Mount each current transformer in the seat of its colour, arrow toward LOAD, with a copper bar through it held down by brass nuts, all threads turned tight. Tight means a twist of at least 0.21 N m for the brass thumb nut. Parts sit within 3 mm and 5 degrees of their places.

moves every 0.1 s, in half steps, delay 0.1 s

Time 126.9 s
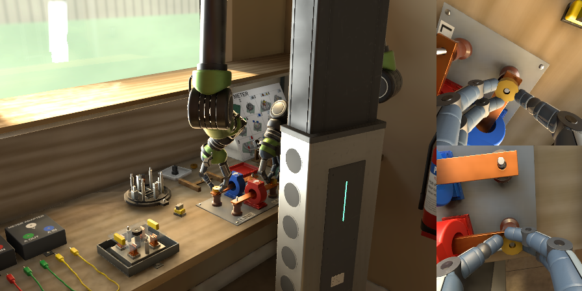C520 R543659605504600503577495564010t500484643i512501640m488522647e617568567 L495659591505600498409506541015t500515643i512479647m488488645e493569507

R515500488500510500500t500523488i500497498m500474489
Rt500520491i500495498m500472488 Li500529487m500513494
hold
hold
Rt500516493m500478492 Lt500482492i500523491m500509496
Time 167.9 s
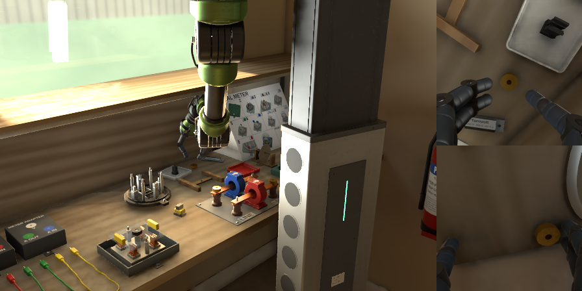C520 R653672723515598511444500583126t500425645i512574646m488574646e613594651 L470661674505600499404505527042t500530645i512471647m488471647e493608584

hold
R502498493
R505496490
R507496484
R507496478
R509498473
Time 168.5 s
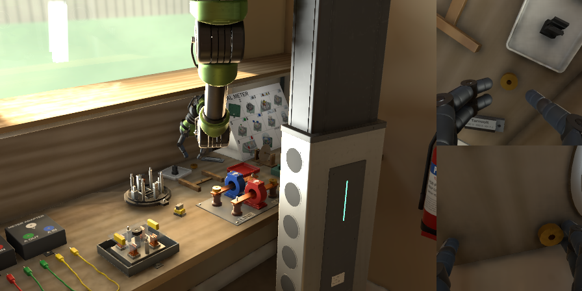C520 R654672722515598511444500583126t500425645i512574646m488574646e613595650 L470661674505600499404506527042t500530645i512471647m488471647e493608584

R509498469
R511498463
R511496463
R511498461
R511498461
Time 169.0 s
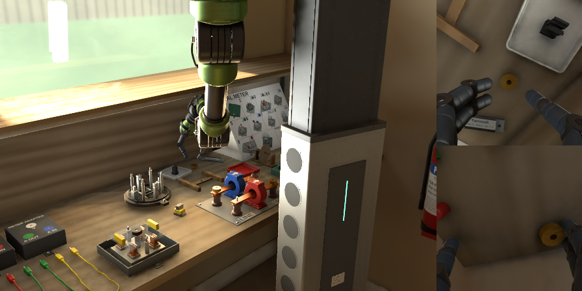C520 R656672716515598511444499583126t500425645i512574646m488575646e613601644 L470661674505600499404506527042t500530645i512471647m488471647e493608584

R510498464
R509498469
R508498476
R504498483
hold
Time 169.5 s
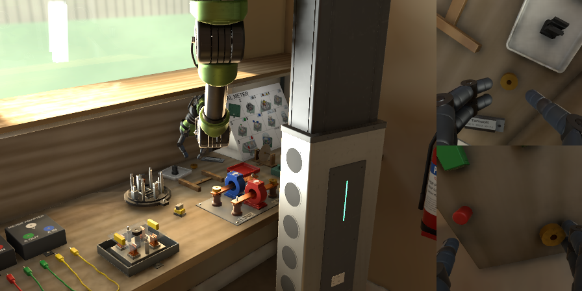C520 R658672711515598511444499583126t500425645i512574646m488575646e612606637 L470661674505600499404506527042t500530645i512471647m488471647e492608584

hold
hold
R497490499498496501500t500505500i500495500m500495500
R496484501499492503500t500512500i500487500m500487500
R496472506499490503500t500512500i500488500m500488500
R494464507497488503500t500511500i500488500m500488500
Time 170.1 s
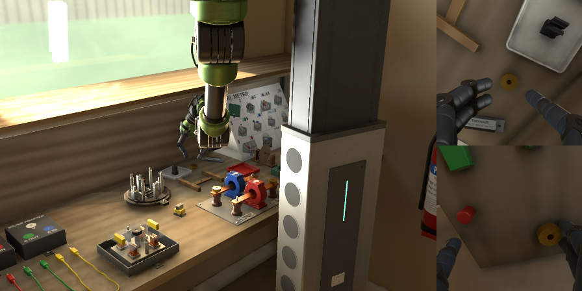C520 R658671710515598511442500582121t500430646i512568647m488569647e612606637 L470661674505600499404505527042t500530645i512471647m488471647e493608584

R493462509497486503500t500511500i500488500m500488500
R493464509498484505500t500511500i500488500m500488500
R494468511498484505500t500511500i500488500m500488500
R494472511496484506500t500511500i500488500m500488500
R492476512496482506500t500511500i500488500m500488500
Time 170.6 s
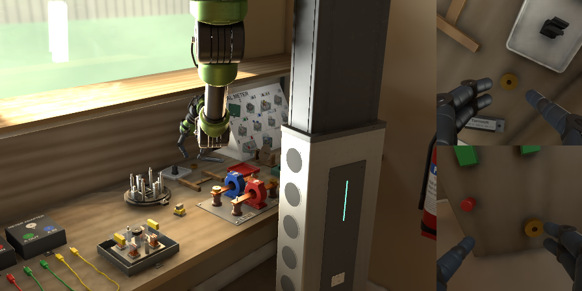C520 R656665712511599510435499576084t500448646i512549647m488550647e612606638 L470661674505600499404506527042t500530645i512471647m488471647e493608584

R492480512496482506500t500511500i500488500m500488500
R492484512498482505500t500511500i500488500m500488500
R492486512498482505500t500512500i500494500m500490500
R490490513496480506500t500505500i500495500m500495500
R489494511496480506500t500505500i500496500m500496500
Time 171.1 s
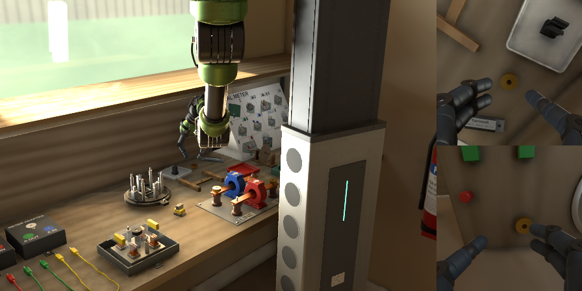C520 R655662715506599509427499568051t500465646i512533647m488533647e612604640 L470661674505600499404506527042t500530645i512471647m488471647e492608584

R490496513496480506500t500507498i500494499m500495499
R492498512496482506500t500502500i500498500m500498500
R492496512496482506500
R491496510498482505500
R491498510498482505500m500501500
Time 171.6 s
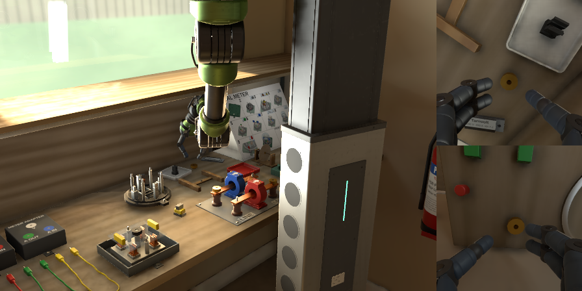C520 R653661718501600506418497558041t500470645i512529646m488528647e613602642 L470661674505600499404506527042t500530645i512471647m488471647e493608584

R493498509497484503500
R493498509497484503500
R493496509497486503500
R492498507498486505500
R494498507498488505500
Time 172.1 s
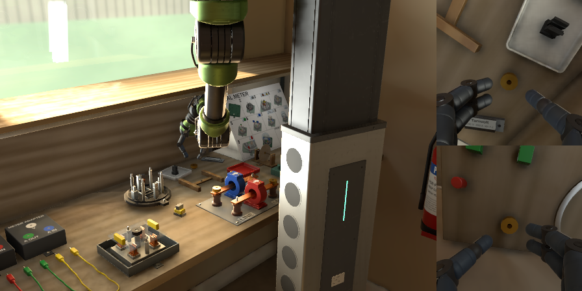C520 R652661720498600503412496548042t500470646i512529647m488529647e613601644 L470661674505600499404505527042t500530645i512471647m488471647e493608584

R495498504
hold
hold
R499496498
hold
hold
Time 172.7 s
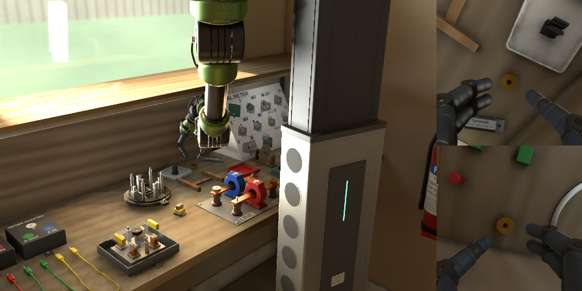C520 R651661722495600502410495544042t500470646i512529647m488529647e613600645 L470661674505600499404506527042t500530645i512471647m488471647e493608584

hold
hold
R499496498
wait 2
R502510493 L501510497
R504524488 L501524497
R506538487 L501536497
R504542488 L501544497
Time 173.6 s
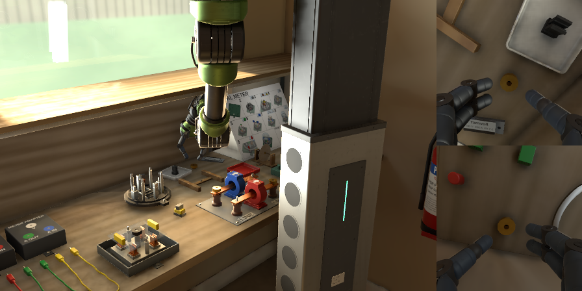C520 R651663721495600502410495544042t500470646i512529647m488529647e613600645 L470664674505600499404506527042t500530645i512471647m488471647e493608584

R503542492 L499542498501500502500
R500536494502500499500 L499538498
R500528496 L499528498
R499520496 L499520498
hold
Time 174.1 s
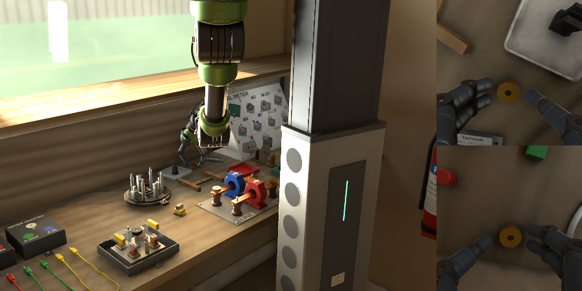C520 R652671720495600502410495544042t500470646i512529647m488529647e613600644 L470671674505600498404505527042t500530645i512471647m488471647e493608584

hold
hold
R499498498 L499500496
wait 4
L500498496
hold
hold
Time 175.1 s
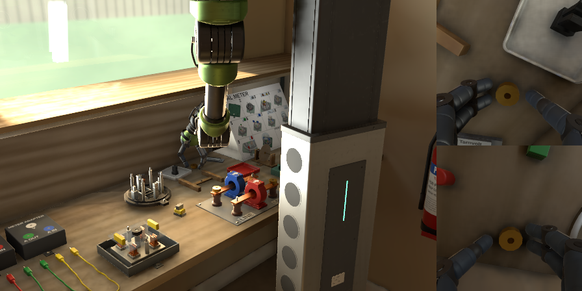C520 R652672720495600503410495544042t500470646i512529647m488529647e613600644 L470672674504600499404505527042t500530645i512471647m488471647e493608584

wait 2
Rt500506500i500495500m500495500 Lt500496501i500505500m500505500
hold
Rt500506500i500495500m500495500 Lt500496500i500505500m500505500
Rt500506500i500495500m500495500 Lt500494500i500505500m500505500
Rt500506500i500495500m500495500 Lt500494500i500505500m500505500
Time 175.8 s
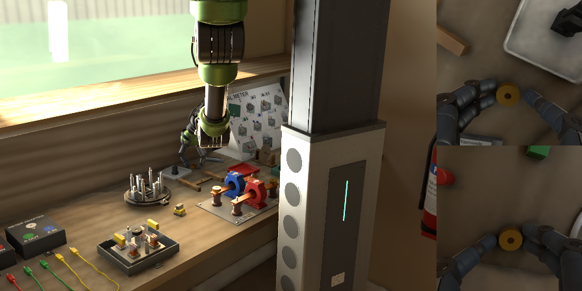C520 R652672720495600503410495544032t500475646i512525647m488525647e613600645 L470672674504600499404505527034t500526646i512475647m488475647e493608584

Rt500506500i500495500m500495500 Lt500495500i500505500m500505500
Rt500506500i500495500m500495500 Lt500495500i500505500m500505500
Rt500501500i500499500m500495500 Lt500497500i500505500m500505500
Rt500505498i500497499m500497499 Lt500499500i500501500m500501500
R499496498t500512495i500491497m500492497 L499496496t500492497i500505498m500505498
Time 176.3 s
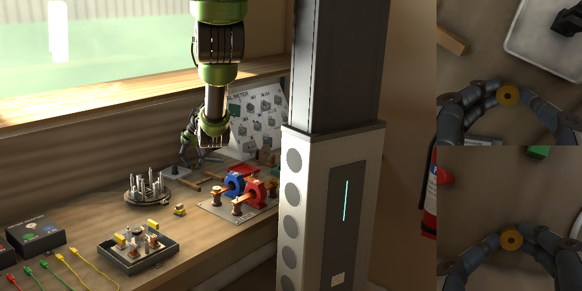C520 R652672720495600503410495544022t500481646i512520647m488520647e613600645 L470672674504600499404505527023t500521646i512481647m488481647e493608584

R499484496t500519492i500487495m500488495 L499484496t500485494i500510496m500510496
R498466494t500518492i500486495m500486495 L500468494502498499500t500481491i500514494m500515494
R485446484501496497500i500485495m500486495 L501446480507488502500
R471432470502492495500t500517493 L502434461514472503500t500483493i500514495
R446436450505484492500 L506436427526448505500m500516494
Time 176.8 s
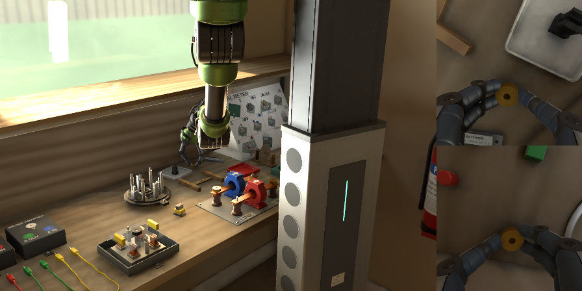C520 R651669720496600503410495543018t500484645i512519646m488519646e613601643 L470669673504600500403504526020t500518644i512482646m488481647e493609582

R429446433507478491500 L507450396536426505500
R420462428507472491500 L510464376546412503500
R426470432505468492500 L509474368551406497500
R434478442502468495500 L510480367555404492500
R443480452500468496500 L512484371554404485500
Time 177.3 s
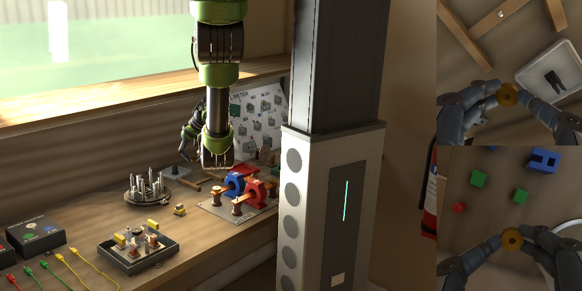C520 R639659709501600507404499530018t500484645i512519646m488519646e604614627 L472659656497597524402501481020t500518644i512482646m488481647e496620561

R449482458499466496500 L512486375553406477500
R452482461499466496500 L513486379553408471500
R456482464497466499500 L514486383552410463500
R456482465497466499500 L519488389550410457500
R459482467496464500500 L525488398545412450500
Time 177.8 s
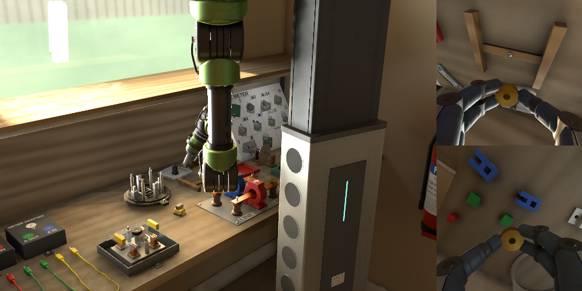C520 R629656701502600507400502507018t500484645i512519646m488519646e599619615 L474656633486584553433531432020t500518644i512482646m488481647e498625532

R460484468496464500500 L530486407541412445500
R460484468496464500500 L536484417535412441500
R460484468496464501500 L540482426529414437500
R461484470498464501500 L546480437524414435500
R462484470496466501500 L549478444518414435500
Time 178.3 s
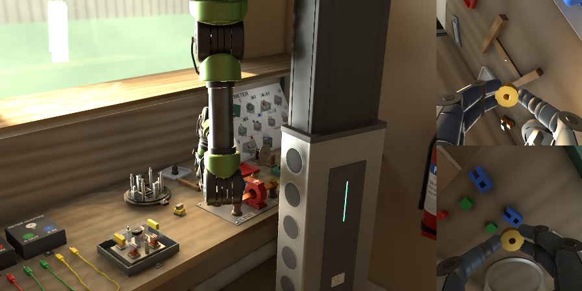C520 R621653695501600504401502483018t500484645i512519646m488519646e597622607 L480653616479574564497565424020t500518644i512482646m488481647e500622510

R462484470498466501500 L555474453513412435500
R462484470496466501500 L559470458507412435500
R462482470496466501500 L562466465504410438500
R463482471496466501500 L562464467499410442500
R466484473498468501500 L558466473497416448500t500484495
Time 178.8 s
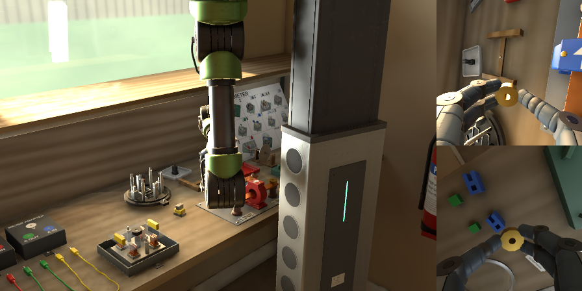C520 R614650689500600502408501461018t500484645i512519646m488519646e595623600 L490648606475578557564558449020t500518644i512482646m488481647e500620502

R472488477498472501500t500516494m500485495 L551470478496428457500
R481492484 L537480484497450471500
R490494491 L520488490498472484500
hold
R499498496501498502500 L503498497
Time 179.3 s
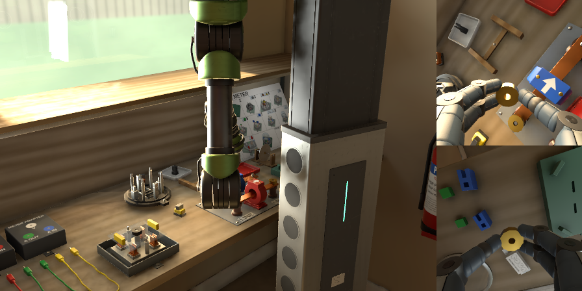C520 R608648686499600501416500446019t500483645i512519646m488519646e595624596 L499643602474586544592536483020t500519645i512482646m488481646e498620500

hold
hold
R501496497500500500500
hold
R499492498 L499494498
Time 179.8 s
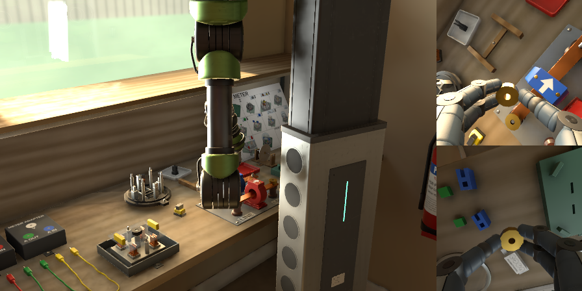C520 R608648685499600501416499445019t500483645i512519646m488519646e595624595 L500643602474587543592535485020t500519645i512482646m488481646e498620501

R499484498e501486502 L499484498e500486500
R499470498e500472500 L499470498e500472500
R501456497e500456500 L499456498e500456500
R501444497e501448502 L501444497e501448502
R501432497e500444504 L501432497e500446504
